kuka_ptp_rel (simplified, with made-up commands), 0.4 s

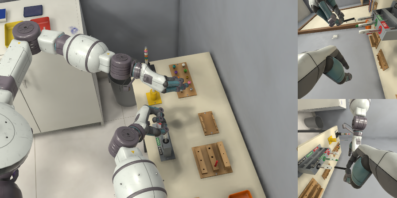R joints 140 41 -96 131 35 -54 14, 707 46 1007, 83 -7 -56, 14 99 9, 0, tips 24 46 133, 27 68 135, 9 55 83. L joints 112 68 -78 117 15 -12 10, 836 208 991, 94 -6 -35, -8 92 -38, 7, tips 21 -39 154, 23 -78 155, 9 -55 93. Torso joints 273. Base. Camera 416 -693 2241, 17 56 -81, 94 -34 -3

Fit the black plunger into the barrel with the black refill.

R: PTP_REL {A1 -0.59, A2 -0.10, A3 -0.08, A4 0.15, A5 -0.80, A6 -0.21, A7 0.25}
L: PTP_REL {A1 -0.06, A2 0.06, A3 0.06, A4 0.01, A5 -0.04, A6 0.05, A7 0.04}
L: GRIP(7.2)
